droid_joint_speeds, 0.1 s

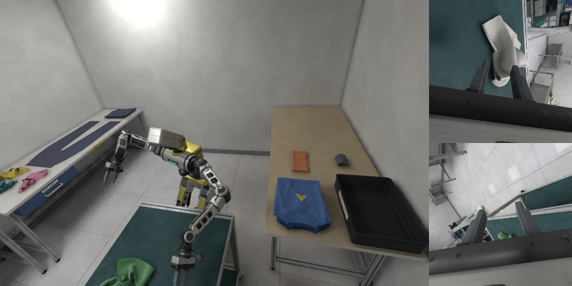R joints 141 58 -115 120 -98 71 -27, 482 -231 1067, 71 0 -71, -71 0 -71, 50. L joints 93 69 -98 74 -127 39 115, 623 553 914, 77 33 -55, 63 -18 76, 36. Torso joints 299. Base. Camera 769 1031 1913, -62 -57 -54, -61 79 -13

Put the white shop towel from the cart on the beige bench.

[0.00, 0.00, 0.00, 0.00, 0.00, 0.00, 0.00, 0.55, -0.20, -0.02, 0.09, -0.18, -0.10, -0.18, 0.64, 0.67, 0.000, 0.000, 0.000, 0.00]
